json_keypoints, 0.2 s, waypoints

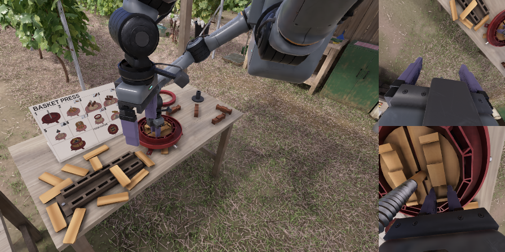R 469 -15 865, 0 -1 -100, -86 51 0, 28. L 323 425 1305, 0 0 -100, 0 -100 0, 94. Base. Camera 156 756 1610, 13 -76 -63, -97 -23 8
{"right": {"points": [469.8, -14.5, 984.5, 489.7, -27.5, 864.5, 448.7, -3.4, 864.5]}, "left": {"points": [323.5, 425.4, 1424.9, 323.4, 368.4, 1304.9, 323.4, 482.4, 1304.9]}, "base": [0.0, 0.0, 0.000]}

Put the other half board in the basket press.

{"right": {"points": [470.1, -15.3, 984.0, 477.8, -21.8, 864.0, 460.6, -11.6, 864.1]}, "left": {"points": [323.6, 425.3, 1424.8, 323.6, 368.3, 1304.9, 323.6, 482.3, 1304.8]}, "base": [0.0, -0.1, 0.000]}
